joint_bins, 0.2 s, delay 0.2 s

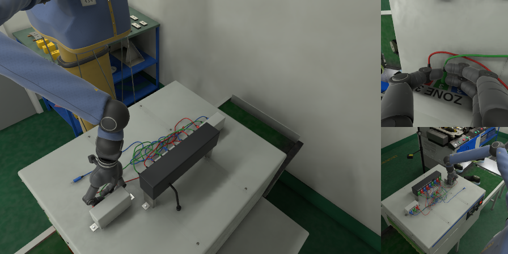R joints 107 42 -130 84 -73 2 38, 857 -515 24, 2 -27 -96, -2 96 -27, 2, tips 0 -14 159, 15 10 160, -15 12 161. Torso joints 933. Base. Camera 1302 -660 887, -41 54 -74, 73 68 9

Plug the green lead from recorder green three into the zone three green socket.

128 128 128 128 128 128 128 67 128 127 128 128 128 128 128 133 128 128 128 128 128
